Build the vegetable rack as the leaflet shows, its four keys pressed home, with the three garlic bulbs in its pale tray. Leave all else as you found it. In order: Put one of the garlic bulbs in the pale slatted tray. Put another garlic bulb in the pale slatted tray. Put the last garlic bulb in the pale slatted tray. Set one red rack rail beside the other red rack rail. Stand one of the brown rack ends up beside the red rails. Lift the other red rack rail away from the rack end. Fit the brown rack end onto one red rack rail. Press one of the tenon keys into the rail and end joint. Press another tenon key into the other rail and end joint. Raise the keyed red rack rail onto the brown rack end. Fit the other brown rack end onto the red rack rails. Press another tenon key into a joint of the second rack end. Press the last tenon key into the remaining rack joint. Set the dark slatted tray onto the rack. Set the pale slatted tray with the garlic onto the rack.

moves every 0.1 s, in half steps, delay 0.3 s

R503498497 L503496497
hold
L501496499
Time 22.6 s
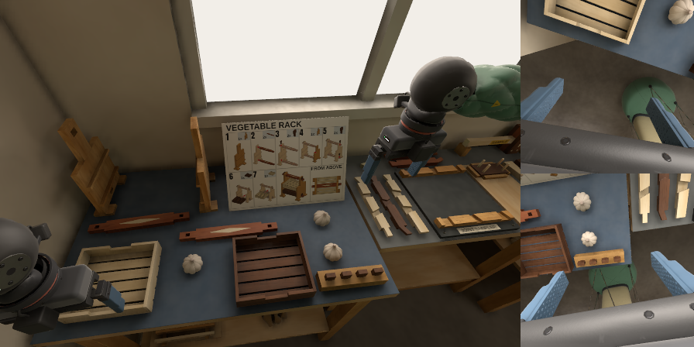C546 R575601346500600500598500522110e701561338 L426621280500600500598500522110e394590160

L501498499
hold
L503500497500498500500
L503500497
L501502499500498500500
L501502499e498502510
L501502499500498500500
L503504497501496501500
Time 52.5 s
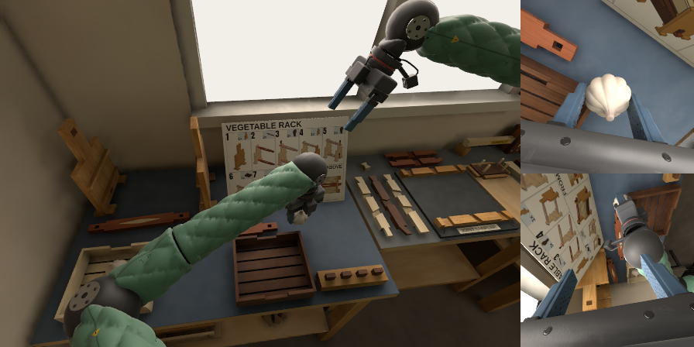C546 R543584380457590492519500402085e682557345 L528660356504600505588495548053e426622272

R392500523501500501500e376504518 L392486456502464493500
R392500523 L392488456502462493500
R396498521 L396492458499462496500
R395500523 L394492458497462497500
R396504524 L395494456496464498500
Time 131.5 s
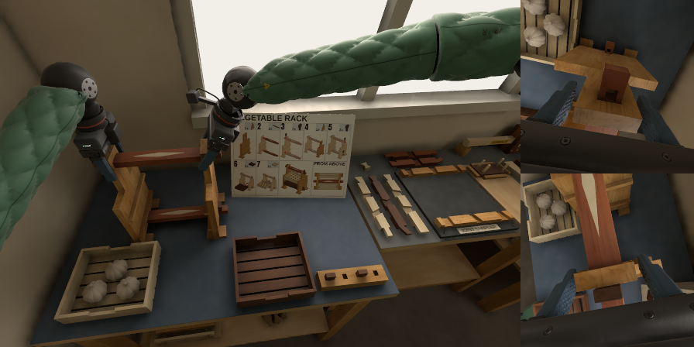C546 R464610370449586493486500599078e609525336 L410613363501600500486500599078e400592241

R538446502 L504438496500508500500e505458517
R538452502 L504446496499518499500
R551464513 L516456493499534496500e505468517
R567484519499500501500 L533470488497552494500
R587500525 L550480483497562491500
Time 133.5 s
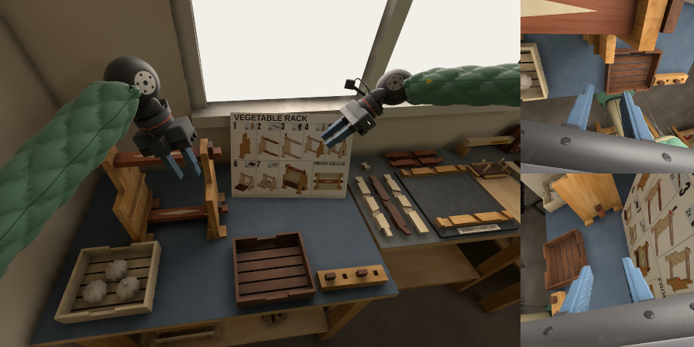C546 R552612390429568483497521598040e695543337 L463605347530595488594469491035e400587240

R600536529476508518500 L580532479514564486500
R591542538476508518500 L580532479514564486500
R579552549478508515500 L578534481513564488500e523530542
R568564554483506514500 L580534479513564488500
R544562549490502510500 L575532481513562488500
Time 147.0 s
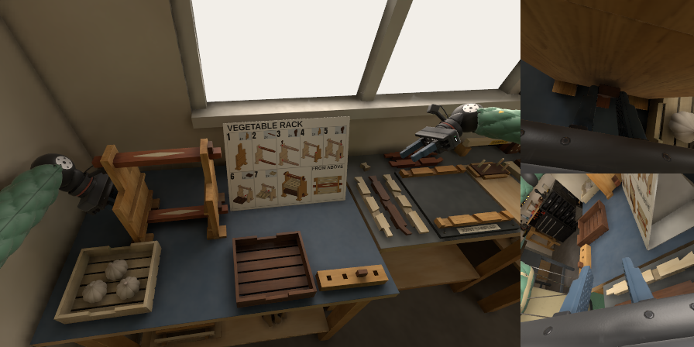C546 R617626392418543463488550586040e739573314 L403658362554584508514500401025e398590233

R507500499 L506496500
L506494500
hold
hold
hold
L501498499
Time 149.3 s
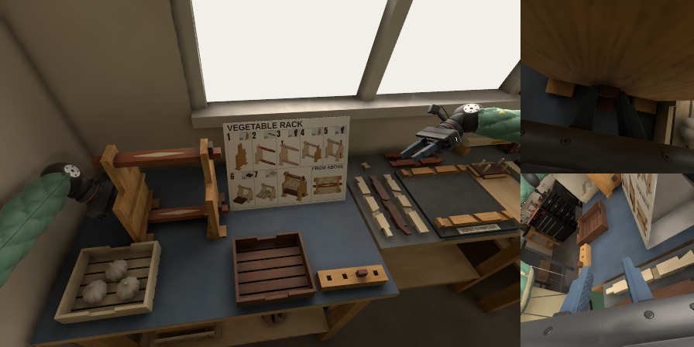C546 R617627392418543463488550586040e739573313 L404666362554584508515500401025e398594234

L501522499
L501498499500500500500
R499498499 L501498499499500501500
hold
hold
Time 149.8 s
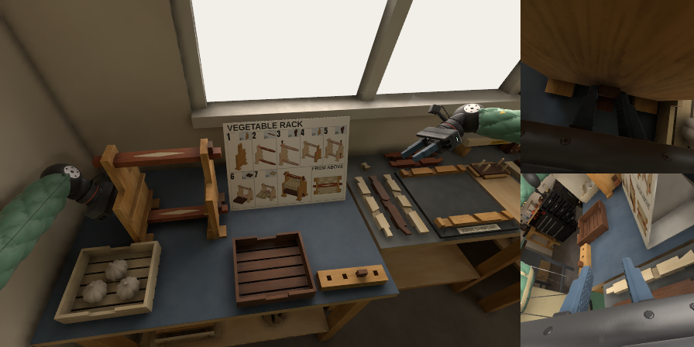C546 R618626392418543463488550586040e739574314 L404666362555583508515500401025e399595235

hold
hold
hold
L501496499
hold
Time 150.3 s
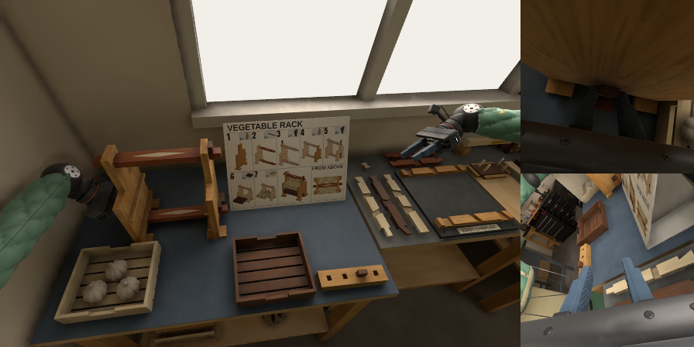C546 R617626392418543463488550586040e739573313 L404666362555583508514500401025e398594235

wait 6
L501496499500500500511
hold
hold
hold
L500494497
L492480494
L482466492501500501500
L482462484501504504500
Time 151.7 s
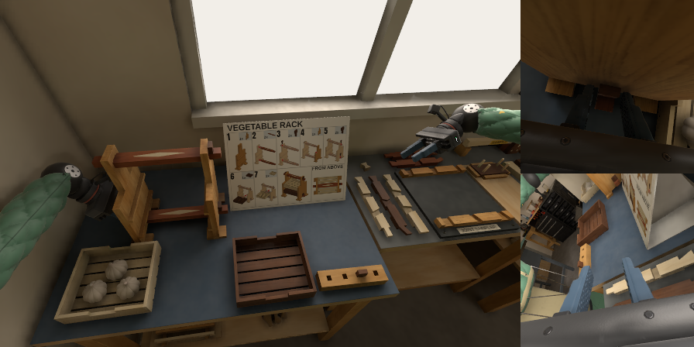C546 R617626392418543463488550586040e739573313 L404666362555583508514500401036e398594235

L487466471501510507500
L496468446501516510500
L505466421501520513500e484482449
L510464400501522516500e481478430
L515464391498524516500e483480425
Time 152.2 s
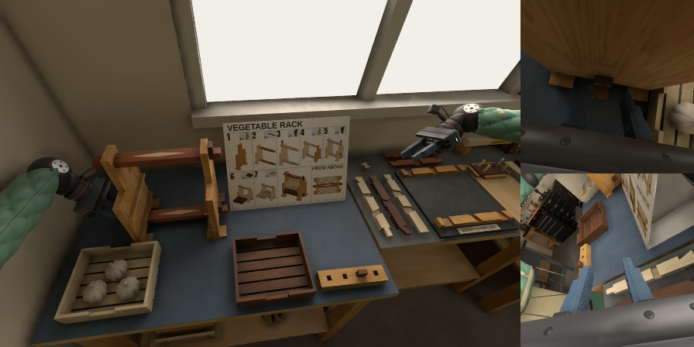C546 R617626392418543463488550586040e739573313 L400659359552585506511501401036e397592231

L520470384495526515500e486482425
L526472385495526515500e489484428
L530478386494528517500e492486430
L537482388491530517500
L551486391490534515500
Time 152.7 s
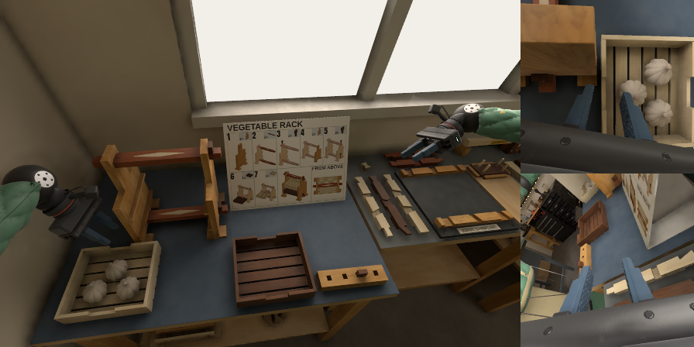C546 R617626391418543463488550586040e739573313 L403651332540591496489501401036e391585208

L560492401491536514500
L576498414491538514500
L589504432491538511500
L602508453490536507500
L610512473493534504500
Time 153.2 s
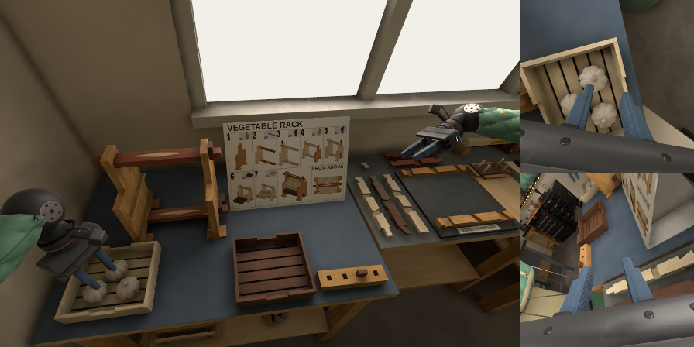C546 R617626392418543463488550586040e739574314 L414648303522596481462491408036e390582187

L612512490496532501500e500504566
L615512501496528498500e501504579
L614510510497524497500e505508592
L616510514500522497500
L616508520502522496500
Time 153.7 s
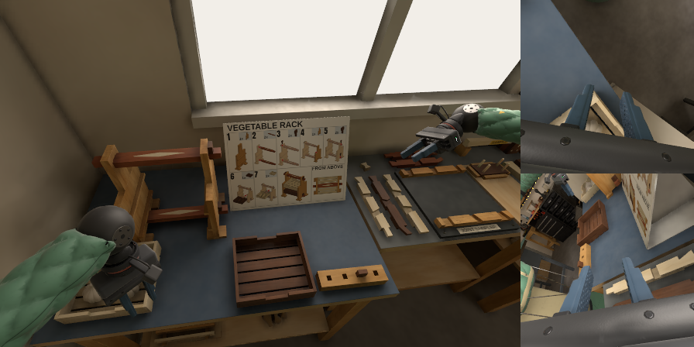C546 R617626392418543463488550586040e738573314 L444651292507595470433482428036e390583195

L613506523500520494500
L610504525502518493500e521512607
L611504527503516494500e528508614
L612504528503516494500
L615502528503516494500
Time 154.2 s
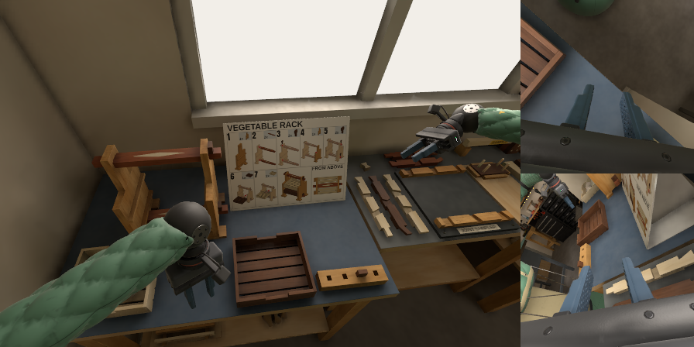C546 R618627392418543463488550586040e739573314 L475654298503595469419484444036e394587221

L611498530503514494500
L611502530503514494500
L612500528504514493500e557514609
L612498528504514493500e564512608
L612498528503514494500e567516605
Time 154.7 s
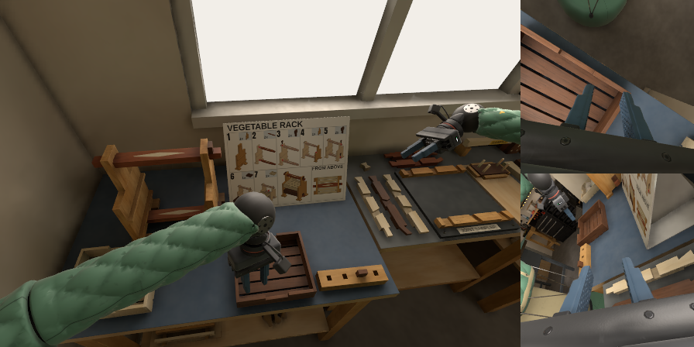C546 R618627392418543463488550586040e739574313 L506655306503596471411489456036e405591251

L612500528503514494500e577520604
L607498528504512496500e580518595
L610498525504514496500e583514593
L611500524503514494500e587514588
L607500522503514494500
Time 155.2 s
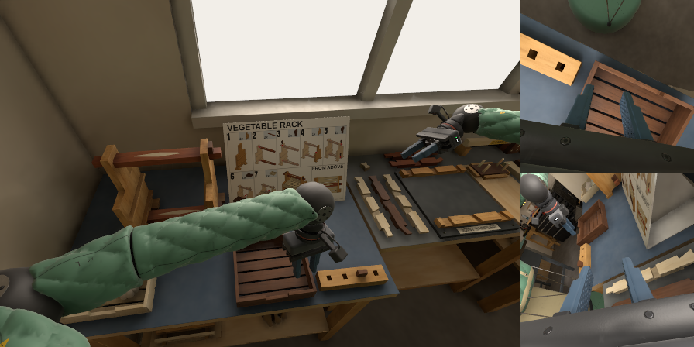C546 R618627392418543463488550586040e739574313 L534655314504596472406494467036e419593274

L600504518503516494500
L583508512503514497500
L559514504501514499500
L534516498499512499500
L513510496
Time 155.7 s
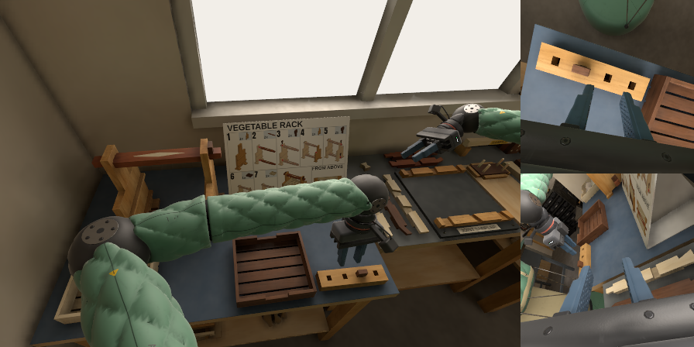C546 R618627392418543463488550586040e739573313 L564656321504597474402499481036e442597296

hold
hold
L500498497
hold
hold
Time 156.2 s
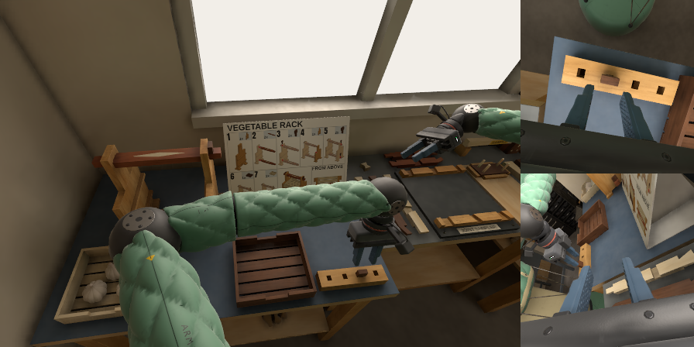C546 R618627392418543463488550586040e739573313 L573660322502596473401499489036e451600302

L496498498
L494498497
hold
hold
hold
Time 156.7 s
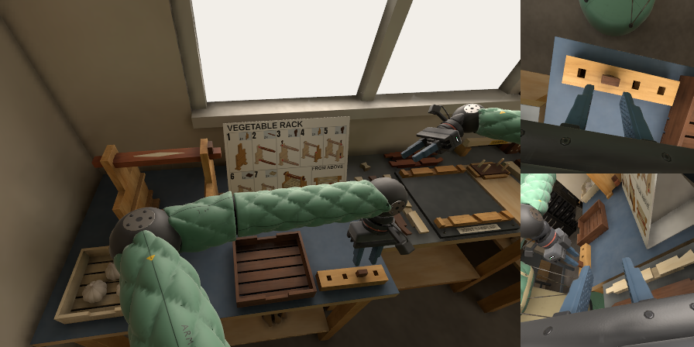C546 R618627392418543463488550586040e739573313 L573660322502596474401499489036e450600302

L499516493503500500500
L499534487e504520499
L499540484e504522499
L499532487
L500518492
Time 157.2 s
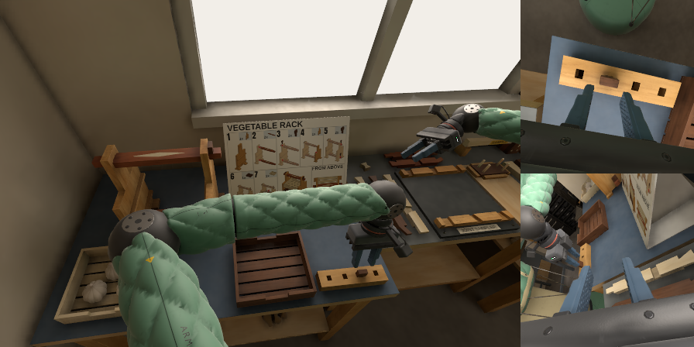C546 R618627392418543463488550586040e739573313 L573664321502597474401499489036e450602301

L499504496501500499464
hold
hold
hold
L499494499
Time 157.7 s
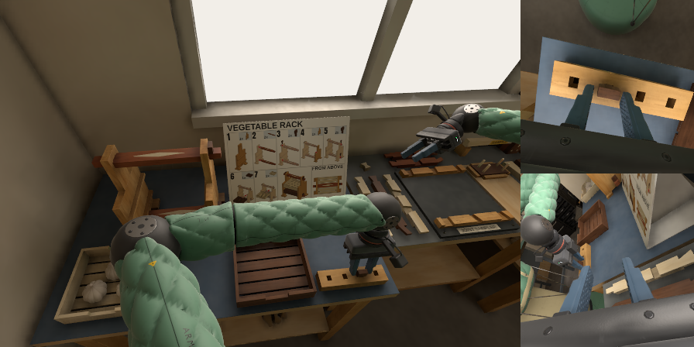C546 R618627392418543463488550586040e739573313 L573669319503597475401500489025e450604300

L499478499
L500460497
L500448497
L496442498500496500500
L482430501501486501500e485462495
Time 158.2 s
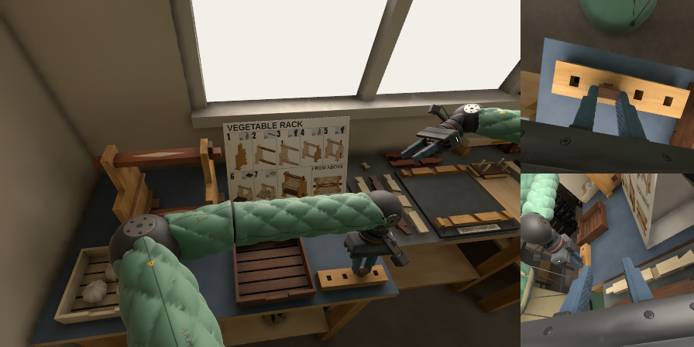C546 R618627392418543463488550586040e739573313 L573665319503597475401500489025e450602301

L465424501503476503500
L442424506506470503500
L422430508507464502500
L406434512507462502500
L401444514507462502500e423466430
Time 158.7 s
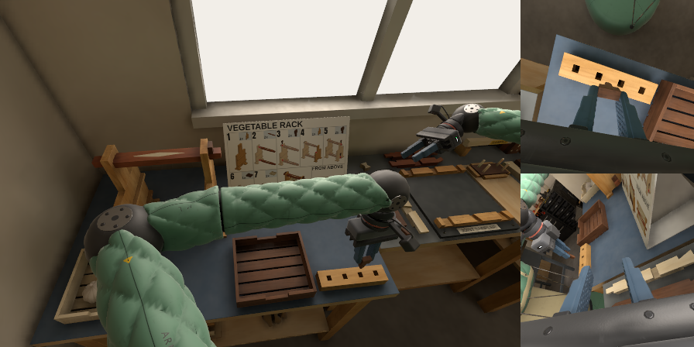C546 R618627392418543463488550586040e739573314 L568648320505597478403499476025e445594299

L399450519506462500500e428468427
L398450520506462500500
L396452521506462500500
L396454521504462499500
L395454523504464499500e449486427
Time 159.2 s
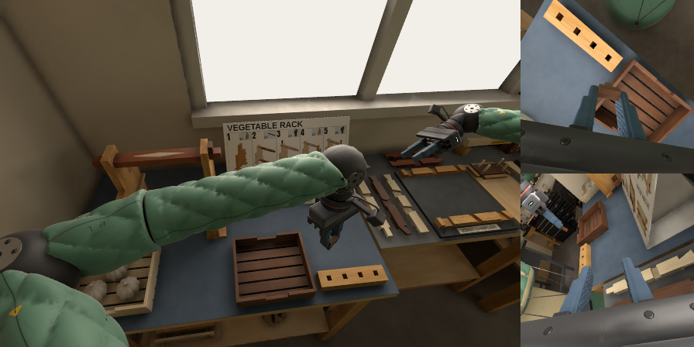C546 R618627392418543463488550586040e739573313 L542633325511599487418501443025e424583280

Re487500512 L396454524501466499500e458482432
L396454524501466499500e465482437
L399456524501468499500
L400452526503470497500
L398454526502470496500
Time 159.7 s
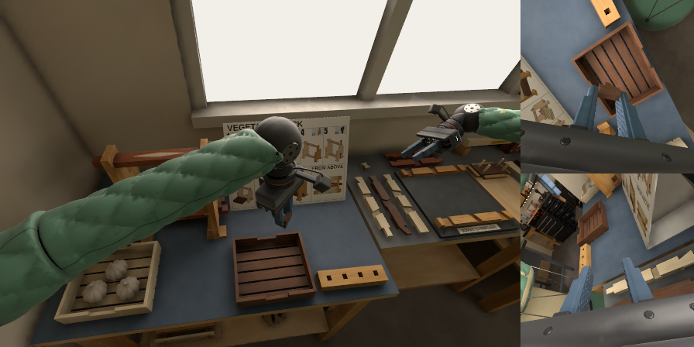C546 R618627392418543463488550586040e739573313 L513621331515599494442504418025e408578258

L396458524499470496500e483490459
L393456527499472496500e487490466
L396456527500474497500e489492471
L398460526500474497500e492496477
L398458526499476499500e496494487
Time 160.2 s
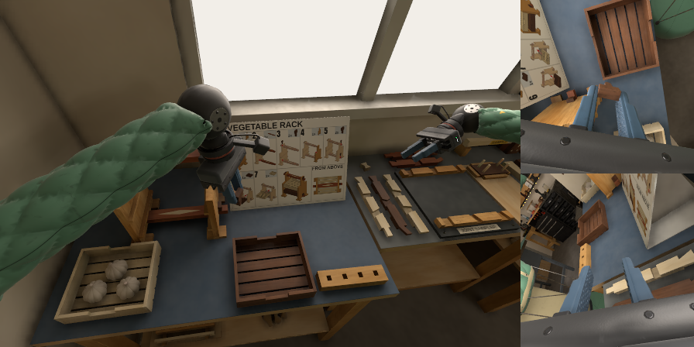C546 R618626392418543463488550586040e739573313 L485609339520598500469506405025e400575240

L398460526497476497500e497496491
L396462527499478496500e499496496
L393462527497478497500e501490501
L393464527497478497500
L393468527497480497500
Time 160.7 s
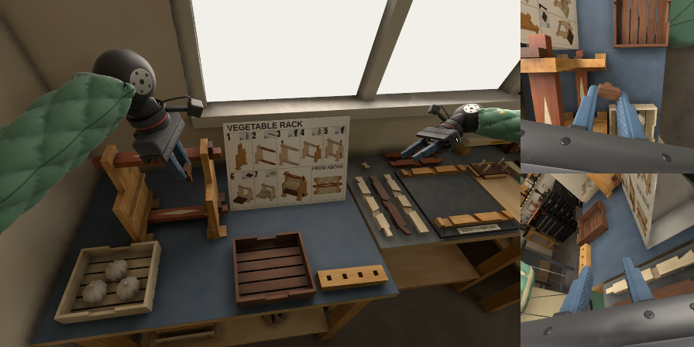C546 R618627392418543463488550586040e739573314 L457598347523597503492505400025e397573231

L395472528499482499500
L393478527499484499500e509492530
L396484527497490500500e512490533
L398490526e514492544
L422504522e513500537
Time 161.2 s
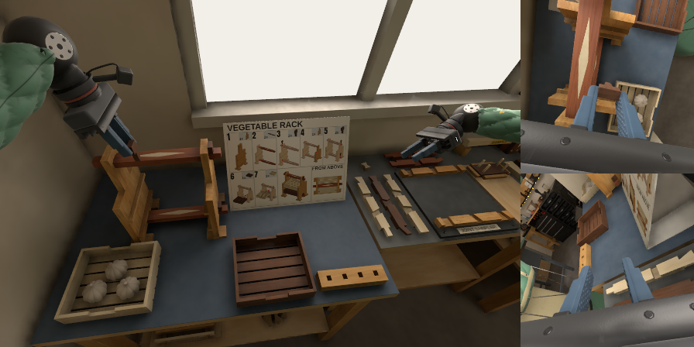C546 R617626392418543463488550586040e739573313 L427590355526596505511502401025e396571230

L442516517
L469524511
L489526505
L499514501
hold
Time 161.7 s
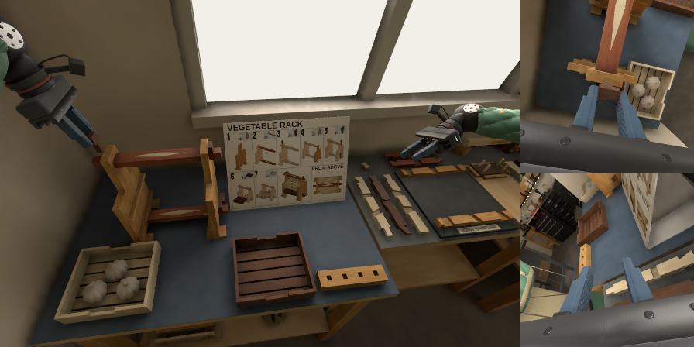C546 R617626392418543463488550586040e739572314 L404591361526596504514501401025e398569235

hold
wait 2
L504498499
hold
L504496499
hold
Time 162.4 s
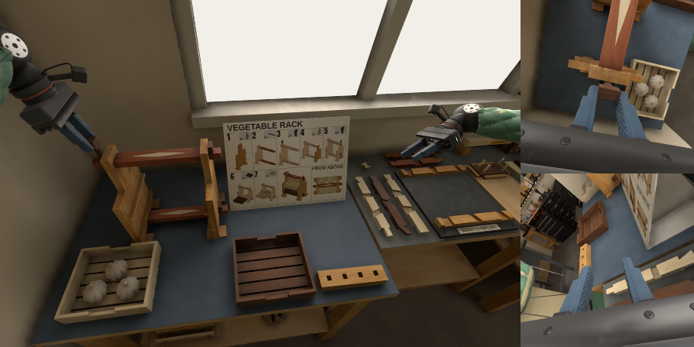C546 R617626392418543463488550586040e739573314 L403594362525597504514501401025e398571235

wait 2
L503498497499500501500
L500502497497500503500
L500506497497500503500
L500508497
L503508497
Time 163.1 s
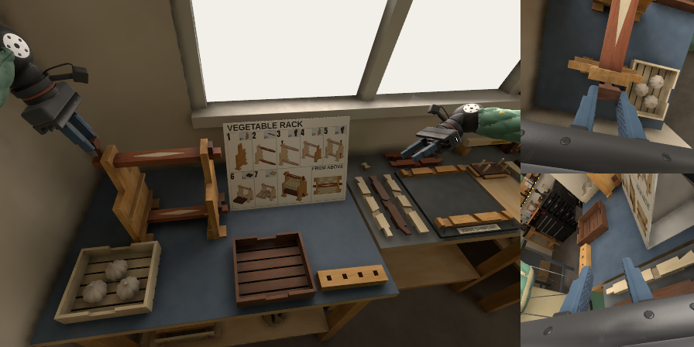C546 R617626392418543463488550586040e739573313 L404595362525597504514500401025e398571236

L503508497
L503508497
L501508499
L501508499
L501506499
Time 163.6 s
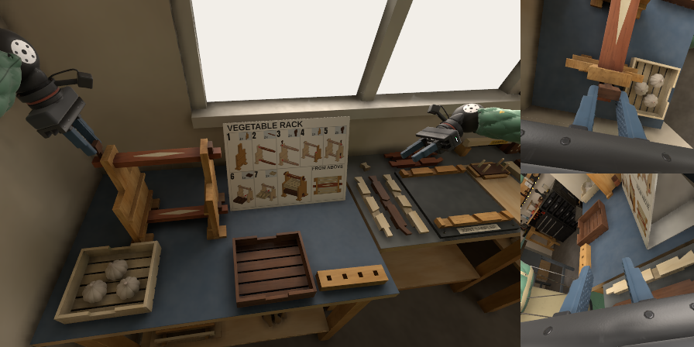C546 R617626392418543463488550586040e739573313 L404598362524597503514499401025e398572236

L502506496
L502508496
L503508497
L501508499
L501508499
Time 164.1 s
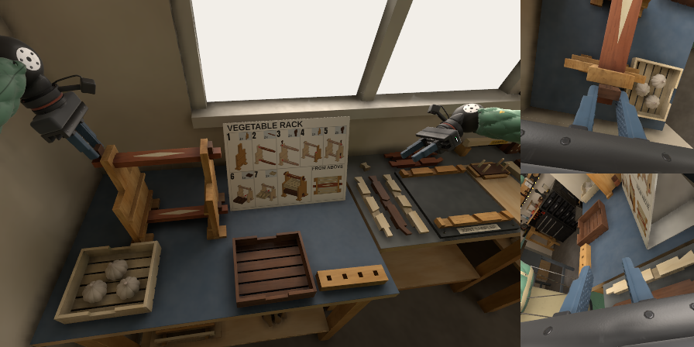C546 R617626392418543463488550586040e739573313 L404601362524597503514499401025e398573235

L503508497
L503508497
L502510496
L500514497
L501518499e507504519
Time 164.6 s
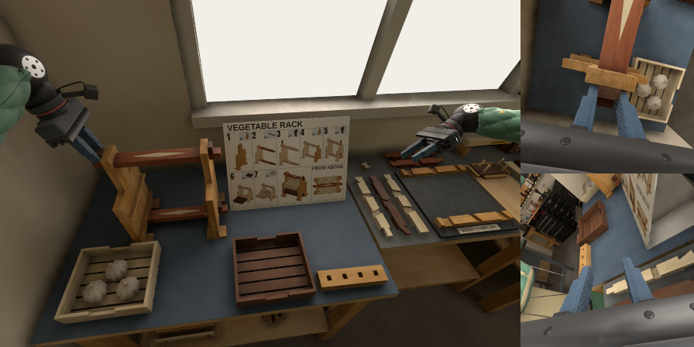C546 R617626392418543463488550586040e739573314 L404604362524597503514499401025e398574235

L501522499e507502519
L499498499500500500500e507504521
L500498497499500501500
hold
hold
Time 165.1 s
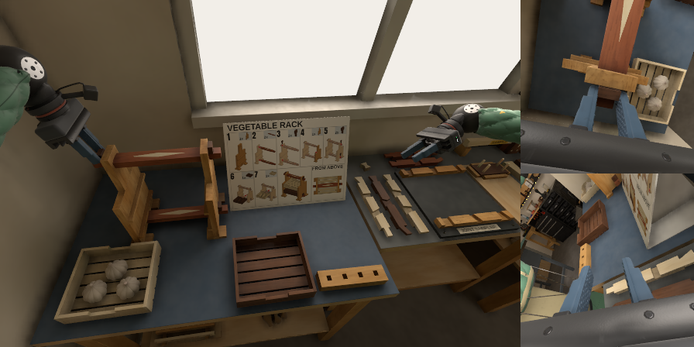C546 R618627392418543463488550586040e739573314 L404604362525597504514500401025e398574235

hold
hold
L502500496499500501511
hold
hold
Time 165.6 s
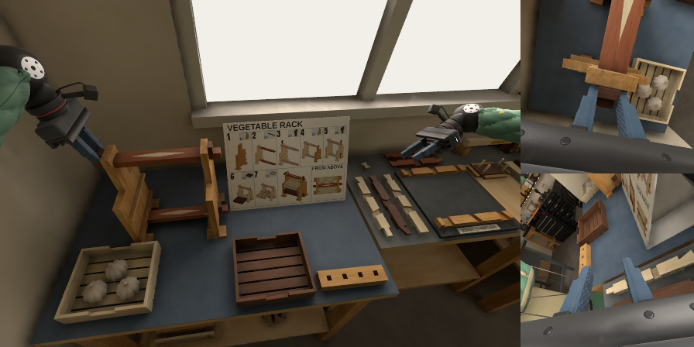C546 R618626392418543463488550586040e739573313 L404604362525597503514500401025e398574235

hold
L501492499
L499478499
L494458497
L497452494
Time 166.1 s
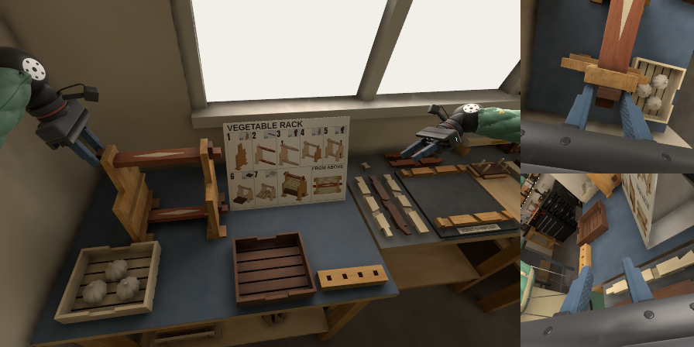C546 R617626392418543463488550586040e739573313 L403604362524597503514499401036e398574235

L506458489500500503500
L529468481500500506500
L556480472498500504500
L580494462498500504500e496498490
L597504454498500507494e495502486
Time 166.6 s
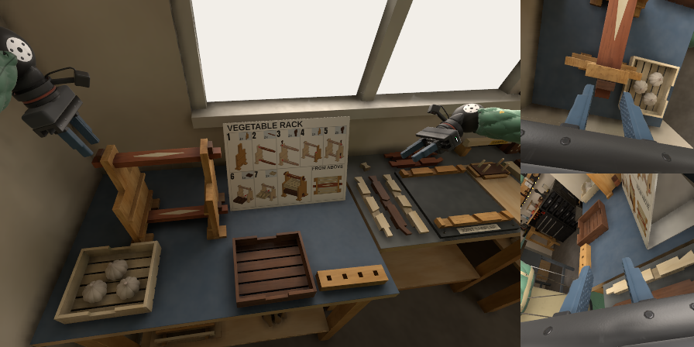C546 R617626392418543463488550586040e739573313 L405595360522597503514500401036e398571234

L603514452e496506490
L604524453498500504500e497508491
L603530454498500504500
L604538453497500506500
L602544453497500506500
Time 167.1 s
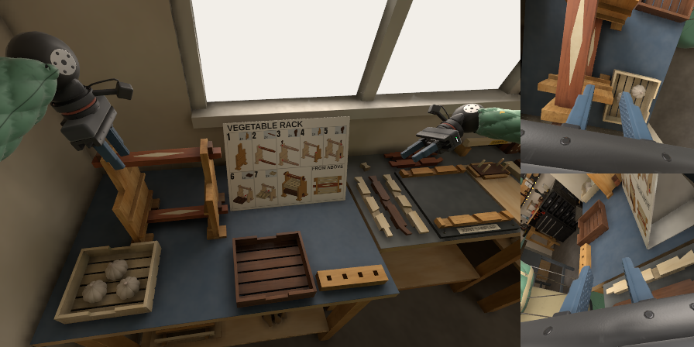C546 R618626392418543463488550586040e739573313 L430597348517599502514499401030e395572226

L599550453497500506500
L592552454498500507500e504510516
L592556454498502507500e504512518
L590560453498502510500e508512528
L587562453498500510500e509514533
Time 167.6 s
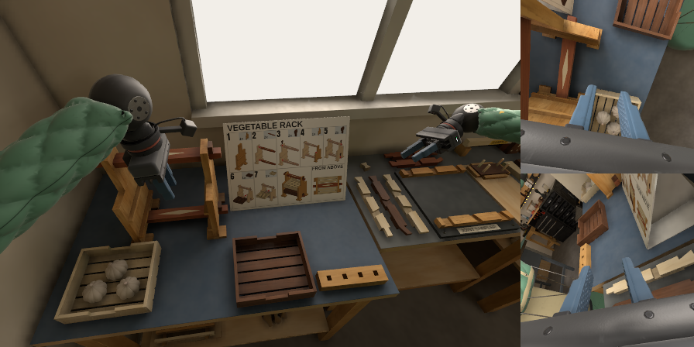C546 R618626392418543463488550586040e739573314 L457610336510600500515498401030e395575224

L587560453498500510500
L587558453498500513500
L586558451498500513500
L588558450498500513500
L585554453498500513500e525516570
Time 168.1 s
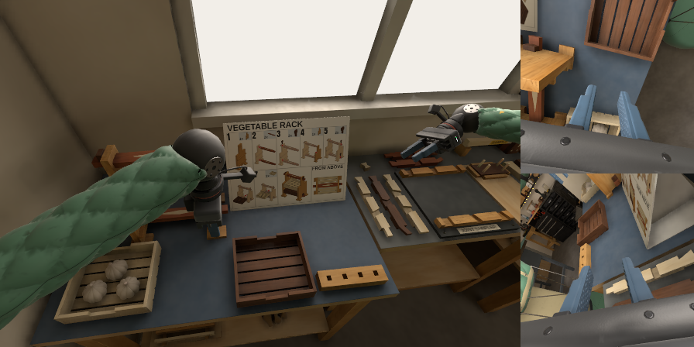C546 R618627392418543463488550586040e739573314 L479626325501600499514499401030e396578229

L586554451498500513500
L585558450498500513500
L579558452498500510500
L566566456498500510500
L549566464500500508500
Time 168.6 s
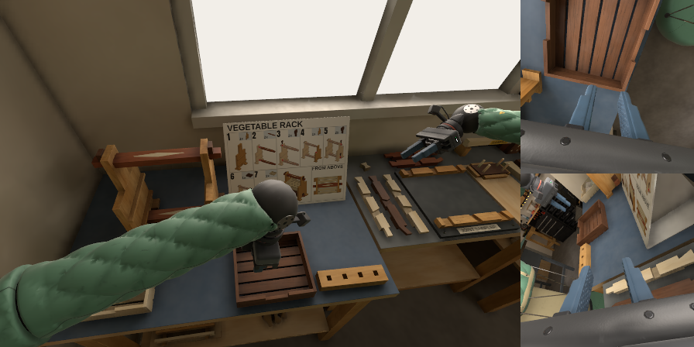C546 R618627392418543463488550586040e739574313 L505644311486599497514499401030e404584249

L530560474500502506500
L509548486500502503500
L499528493499500501500
hold
hold
